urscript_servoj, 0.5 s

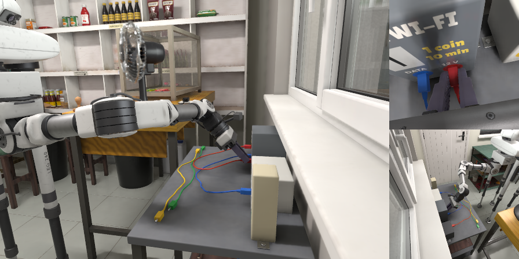R joints 12 101 -97 90 -121 74 81, 861 306 789, 66 4 -75, 6 -100 1, 14. Torso joints 449. Base. Camera 927 -535 1095, -28 93 -23, 96 28 -3
servoj([0.2169, 1.7583, -1.6918, 1.5688, -2.1039, 1.2864, 1.4159])
rq_move(223)
set_torso([0.449])
set_base([0.000, 0.000, 0.0000])

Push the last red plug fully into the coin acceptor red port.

servoj([0.2144, 1.7584, -1.6961, 1.5663, -2.1142, 1.2847, 1.4187])
rq_move(177)
